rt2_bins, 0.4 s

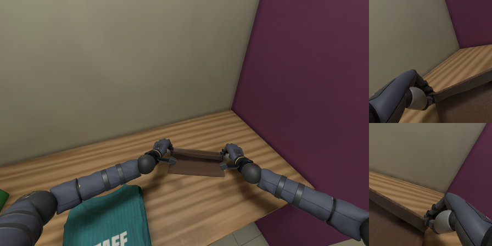R 589 -196 86, 41 23 -88, 91 -7 41, 0, tips 14 38 125, 23 49 125, 3 50 126, -12 47 122, -28 49 110. L 611 69 90, 36 -30 -88, -91 7 -40, 0, tips 14 -38 125, 18 -51 126, 3 -48 126, -13 -47 122, -28 -49 109. Base. Head 0 41. Camera 135 0 703, 75 0 -66, 0 -100 0

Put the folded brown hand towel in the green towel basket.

0 104 131 110 124 113 127 255 128 128 128 128 128 128 128 128 128 128 128 128 128 128 128 104 131 110 131 112 130 255 128 128 128 128 128 128 128 128 128 128 128 128 128 128 128 128 128 128 128 128
